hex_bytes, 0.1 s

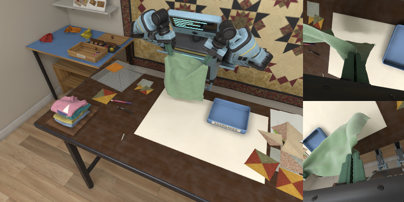R 102 575 1034, 30 94 -16, -65 32 69, 2. L 288 577 935, -29 94 18, 83 34 -44, 2. Base. Camera 900, -1 68 74, 100 1 0

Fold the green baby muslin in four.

7CC8278427EE804802F3C83C81683D7F28017FEFFF800800800
